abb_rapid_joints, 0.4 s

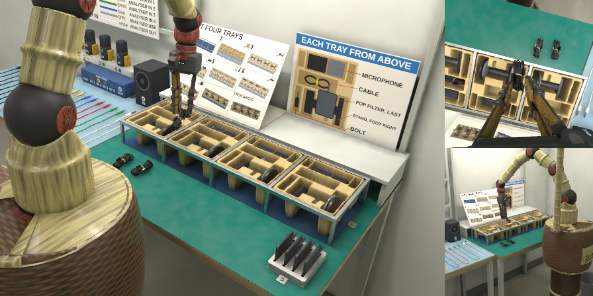R joints -15 28 20 89 -1 50 -2, 593 147 192, -13 -4 -99, -29 96 0, 29. Torso joints 286. Base. Camera -349 -710 825, 69 50 -52, 61 -79 4
MoveAbsJ [-14.7,28.3,20.2,88.8,-0.6,50.1,-1.7], vmax, fine, tool0;
g_MoveTo 29.5;
Set_torso [285.8];
Set_base [0.0,0.0,0.0];

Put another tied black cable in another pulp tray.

MoveAbsJ [-21.1,32.3,19.1,83.3,-2.6,48.5,-26.5], vmax, fine, tool0;
g_MoveTo 0.0;
Set_base [0.1,-0.1,0.0];
